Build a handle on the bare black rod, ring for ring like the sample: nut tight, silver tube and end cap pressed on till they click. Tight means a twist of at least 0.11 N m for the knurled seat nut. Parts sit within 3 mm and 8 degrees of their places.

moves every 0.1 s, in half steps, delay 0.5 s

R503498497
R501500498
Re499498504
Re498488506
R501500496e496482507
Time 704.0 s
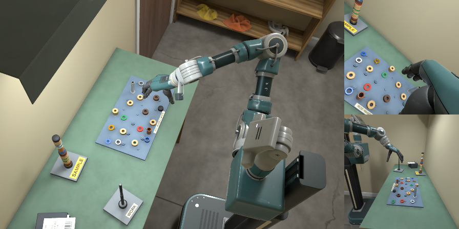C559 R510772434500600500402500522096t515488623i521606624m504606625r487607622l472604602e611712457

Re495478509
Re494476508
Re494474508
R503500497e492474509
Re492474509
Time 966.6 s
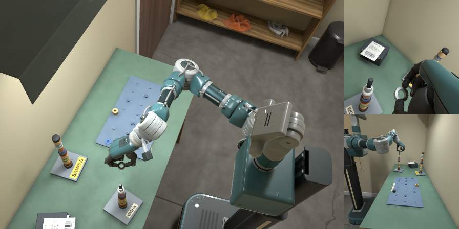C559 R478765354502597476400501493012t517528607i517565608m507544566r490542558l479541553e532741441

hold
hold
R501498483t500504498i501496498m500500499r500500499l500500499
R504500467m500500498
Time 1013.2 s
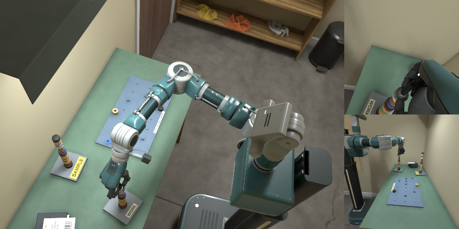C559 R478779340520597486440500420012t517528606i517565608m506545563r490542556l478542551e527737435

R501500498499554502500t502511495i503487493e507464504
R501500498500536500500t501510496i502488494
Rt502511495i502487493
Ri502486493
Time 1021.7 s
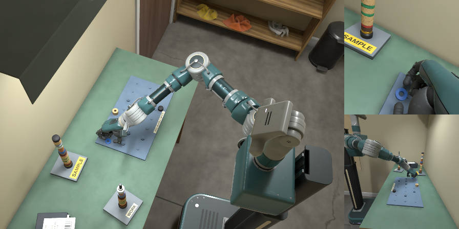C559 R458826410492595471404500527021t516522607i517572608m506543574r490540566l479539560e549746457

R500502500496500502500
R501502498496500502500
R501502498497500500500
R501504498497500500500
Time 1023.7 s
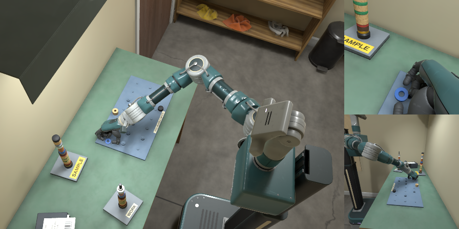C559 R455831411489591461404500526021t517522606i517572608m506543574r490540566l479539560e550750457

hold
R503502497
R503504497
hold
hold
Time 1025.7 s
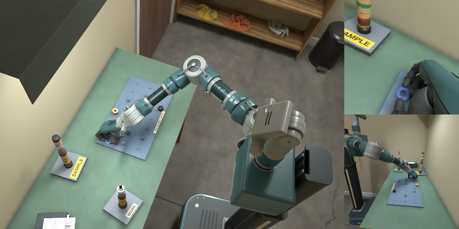C559 R455832411493595470404502527010t518529605i518565606m506543570r490540562l479540556e548749455

R500456497499498502500t500504498i500497499m500501498r499501499
R501438493499494502500t501502498i500499500r499502499l500501500
R510422472497490500500m500501501r500501500l500500501e508456509
R520414449497488500500m500500502r500500501e503452505
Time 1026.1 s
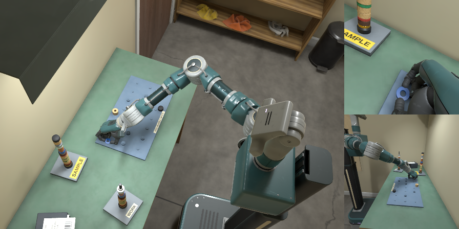C559 R455831411493595470404502527010t518529606i518565607m507544566r490540559l479540553e548749455

R524412431497488500500r500500502e502456501
R526414425497488500500l500500501e497464497
R527416424496486499500i500497499m500500501r500500501e497460495
R527418424494486501500
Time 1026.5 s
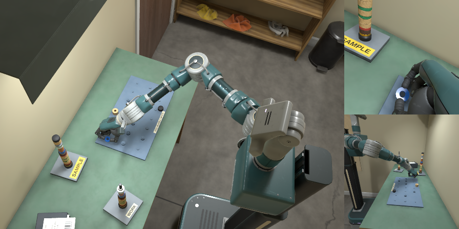C559 R455824410493595469403501525010t517529607i518564607m507544564r490542557l479541552e549745457

R529418422497486500500t500503499
R527412421497488500500i501496499m500500499r500500499
R527416421497488500500t500504498i501496498m500500498r500501498l501500499
R526418422496486502500t500505498i501495498l500501498e487460484
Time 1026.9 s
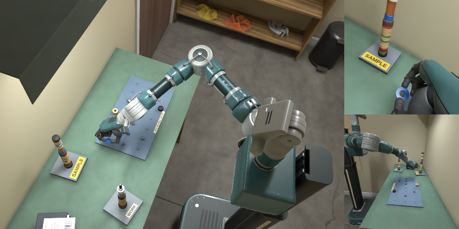C559 R460806398496594467401501516010t518529606i518565608m506544566r490542559l478541553e550736458

R527418424496486502500t500504498i501496499m500501498r500501498e485458480
R527418421496486499500i500497499e482458475
R531434413496488499500t500502499i500499500m499500500r499500500l501500500e476466467
R533452408497488500500i500498499m500499502r500499501l501499501e471472463
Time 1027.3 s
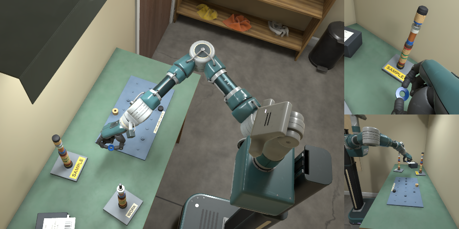C559 R465788382499593464400501507010t518529607i518565608m506544566r490542559l478541553e548728456

R531476416497488500500r500499502l501499502e471484466
R524490431497490500500e475492471
R516500456i500498500m500500501
R511500475
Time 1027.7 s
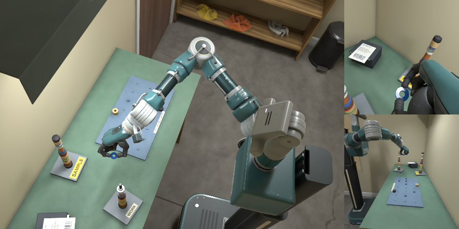C559 R471771366502592461400500497011t518529607i518564607m506545564r490543557l478542551e545719451

hold
hold
hold
R501500496
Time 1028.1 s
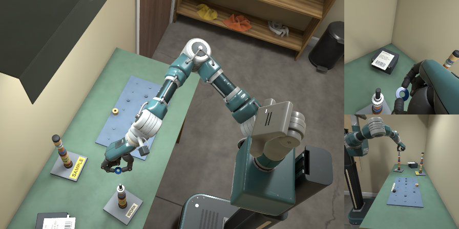C559 R476765349505592460401500489010t518529607i518564607m506544566r490542558l479541553e539715444

R501500490503500497500
R502500486504500493500
R504498483505500491500
R504498485505500491500
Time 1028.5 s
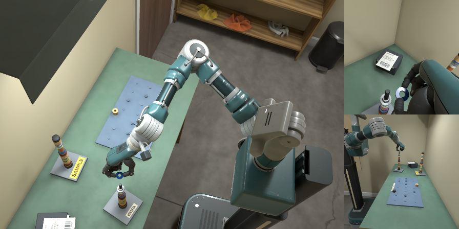C559 R477765346505591460401500489011t518529607i518565608m506544566r490542559l479541553e538714442

R504498485505500491500
R504500485506500492500
R503500484506500492500
R502500486505500491500
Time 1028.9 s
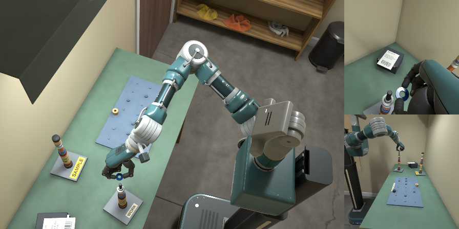C559 R478765345508592461401504488011t518529607i518565608m506544566r490542559l479541553e536714440

R502498486504500493500
R503500487504500493500
R505502488504500493500
R502506491
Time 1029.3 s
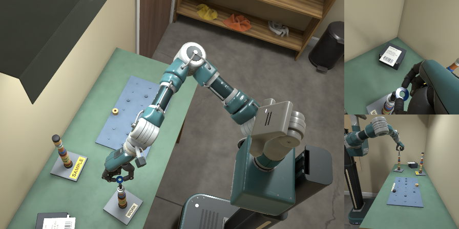C559 R478765342514592465401510489011t518529607i518565608m506544566r490542559l479541553e534712437

R502510494
R503512497
R503512497
R501512498
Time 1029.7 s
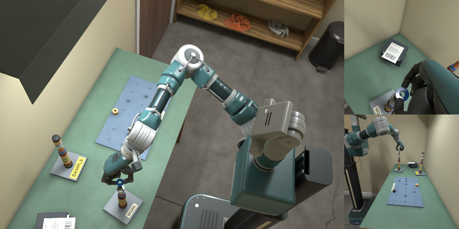C559 R479765340519592467402517489011t518529607i518565608m506544566r490542559l479541553e532711433

R501510498e500498497
R501506498e500496497
Re500500500
R503500497
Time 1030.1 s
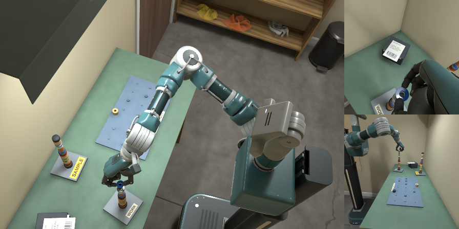C559 R479767339521592467402518489011t518529607i518565608m506544566r490542559l479541553e531712432

hold
R503500497
R503506497
R501516498
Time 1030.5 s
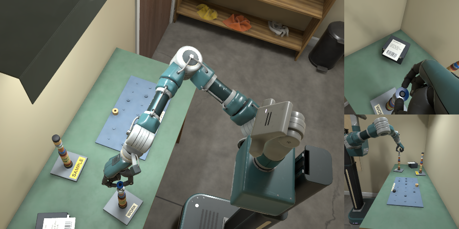C559 R479768339521592467402518489011t518529607i518565608m506544566r490542559l479541553e531712432

R501522498501500498500
R501526498
R503522497
R503518497i500498499r500500501
R503510497t500501500i500499500r500500501
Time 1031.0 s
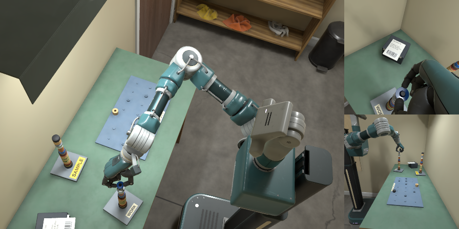C559 R479769339521592467402518489011t518529607i518565608m506544566r490542559l479541553e531712432

Rt500499500i500501500r500500499
Rr500500499
Rt500498500i500502500
Rt500497500i500503500
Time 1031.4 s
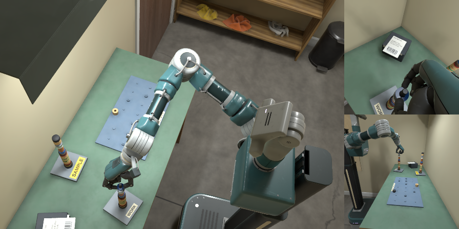C559 R479774339521592468402519489011t518529607i518565608m506544566r490542559l479541553e530715432

Rt499495500i499505500m500500501r500500501
Rm500499504r500498503l500499502
Rt499498500m500500505r500498504l500499504
Rm500500505l500499504
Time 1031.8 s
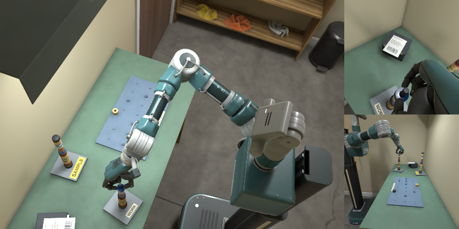C559 R479775339521592468402519489012t518528607i517566608m506544566r490542559l479541553e529715432

Rm500500504r500500502l500499504
Rr500500502l500500502
Rm500500502r500500502
Rr500500502l501500501
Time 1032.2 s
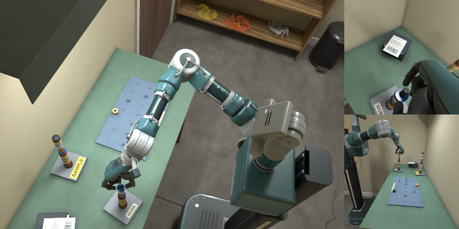C559 R479775339521592468402519489019t517523607i517571608m506544569r490541561l479540555e529715432

Rr500500502
R501500498
R499494510
R498488524t500498500i500502500
R494484547t500497500
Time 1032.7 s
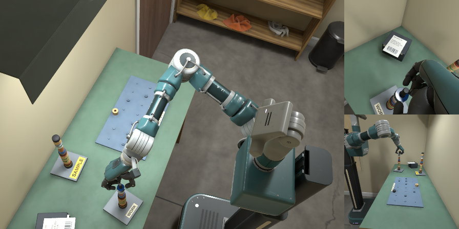C559 R479775339521592468402519489019t517523607i517571608m506544574r490540565l478539559e529715432

R495488566e532500545
R490508583499504502500
R489530595496506505500
R489546600496508505500
R488546602496510505500
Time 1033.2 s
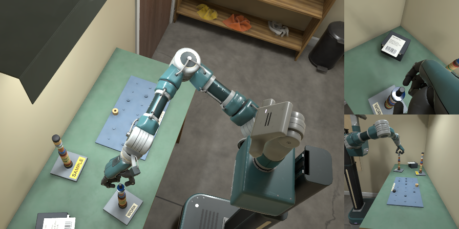C559 R478774342521592468402519489020t517523607i517571608m506544574r490540566l479539560e531715434

R488548599496510505500e552536554
R488548599498508506500e551530545
R488548599499508504500
R486548601497510503500
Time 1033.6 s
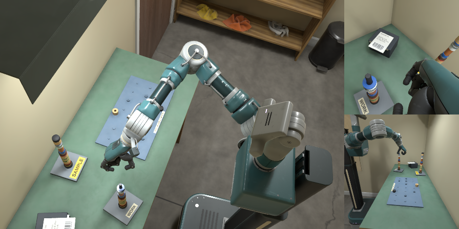C559 R476776359519592466402517491023t517520607i517573608m506544574r490540566l479539560e539718445

R486546601496510505500
R486548601496508505500
R488548599496508505500e540530523
R488548599496510505500e534528518
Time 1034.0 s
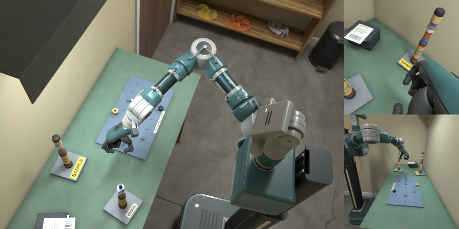C559 R473786380513592462401513497023t517520607i517573608m506544574r490540566l479539560e550726457

R489546600498510506500e528528516
R489546600498508506500e527530512
R486546601498508506500
R486550598496510505500
